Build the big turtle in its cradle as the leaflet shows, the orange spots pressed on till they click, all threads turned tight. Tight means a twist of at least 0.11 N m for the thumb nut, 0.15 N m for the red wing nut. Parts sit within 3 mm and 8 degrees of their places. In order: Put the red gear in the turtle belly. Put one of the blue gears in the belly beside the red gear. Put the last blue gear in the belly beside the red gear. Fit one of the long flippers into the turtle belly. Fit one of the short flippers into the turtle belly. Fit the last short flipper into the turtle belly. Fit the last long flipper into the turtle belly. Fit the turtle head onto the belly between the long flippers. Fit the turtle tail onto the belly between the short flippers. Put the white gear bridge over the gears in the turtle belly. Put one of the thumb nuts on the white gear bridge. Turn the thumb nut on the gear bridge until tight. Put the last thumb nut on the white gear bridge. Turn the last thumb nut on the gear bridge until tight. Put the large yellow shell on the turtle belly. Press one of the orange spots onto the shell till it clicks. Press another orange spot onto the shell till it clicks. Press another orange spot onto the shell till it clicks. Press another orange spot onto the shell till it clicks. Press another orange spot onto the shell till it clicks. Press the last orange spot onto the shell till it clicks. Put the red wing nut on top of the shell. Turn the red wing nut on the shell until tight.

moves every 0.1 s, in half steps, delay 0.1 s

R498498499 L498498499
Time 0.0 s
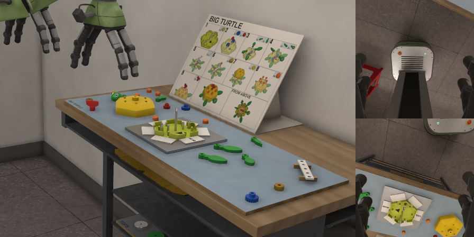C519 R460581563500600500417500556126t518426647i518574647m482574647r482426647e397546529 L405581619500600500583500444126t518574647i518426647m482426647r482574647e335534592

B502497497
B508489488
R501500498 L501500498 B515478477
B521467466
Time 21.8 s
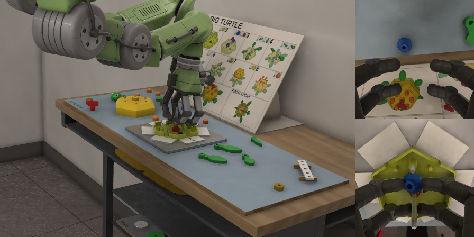C519 R504626601489599492558500418018t518480629i518515629m482509627r482491627e473563539 L512618665514599507453500588035t518526631i518475631m482475630r482525630e441567616

R500516494t500504500i500495500m500503502r500497502
hold
hold
R499510496i500494498
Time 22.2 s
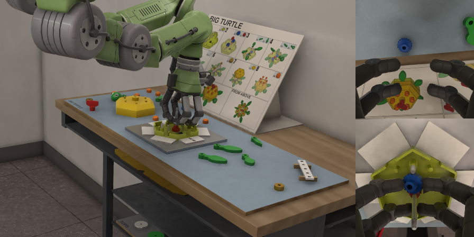C519 R504627601489599493558501418019t518481629i518516629m482510628r482490628e472564539 L512618665514599507453500588035t518526631i518475631m482475630r482525630e441567617

R499506496i500494499
R499504496
R499502498
R499502498
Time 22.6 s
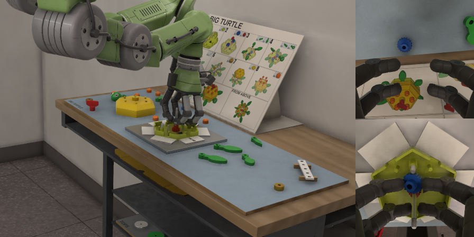C519 R504626601488599492557500418019t518480630i518515630m482511629r482489628e473563539 L512618665514599507453500588035t518526631i518475631m482475630r482525630e441567617

hold
hold
R499500498i500494498
hold
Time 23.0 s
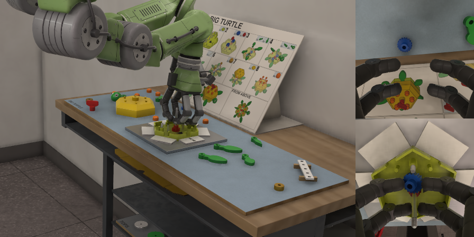C519 R504626601488599492557500418019t518481630i518515630m482511629r482489628e473563540 L512618665514599507453500588035t518526631i518475631m482475630r482525630e441567616

R499500498t500504498
Ri500495498m500501500r500499500
Rt500503498
Ri500496499m500502500r500498500
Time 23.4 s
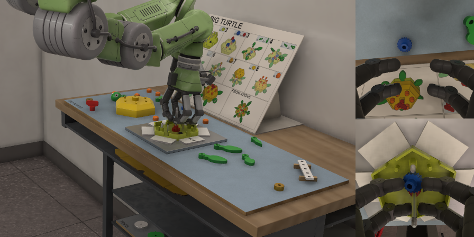C519 R504626601488599492557500418018t518481631i518515630m482512629r482488629e473563540 L512618665514599507453500588035t518526631i518475631m482475630r482525630e441567616

Rt500502499i500497499m500501500r500499500
Rt500501500i500499500m500499500r500501500
Rt500499500i500501500m500499500r500501500
Rm500501500r500499500
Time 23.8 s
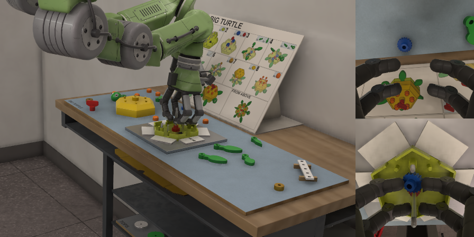C519 R504626601488599492557500418019t518480631i518516630m482512629r482488628e473563540 L512618665514599507453500588035t518526631i518475631m482475630r482525630e441567616

Rt500498500i500502500m500502500r500498500
R501498498t500497500i500503500m500504500r500496500
Rt500494500i500506500m500508500r500492500
Rt500497500m500508501r500492501
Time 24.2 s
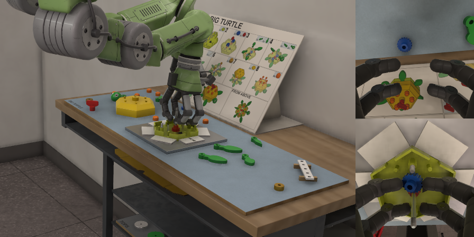C519 R505626601488599491557500418026t518477631i518519630m482515629r482485629e473563540 L512618665514599507453500588035t518526631i518475631m482475630r482525630e441567616

Rt500501500m500506502r500494502
Rt500502500i500502501m500504502r500496502
Rt500502500
hold
R496498499
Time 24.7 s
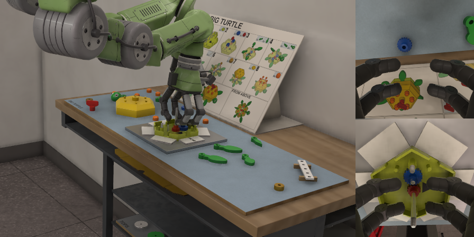C519 R505626601488599491557500418030t518477630i518523631m482522631r482478631e473563540 L512618665514599507453500588035t518526631i518475631m482475630r482525630e441567616

hold
R497496497
hold
hold
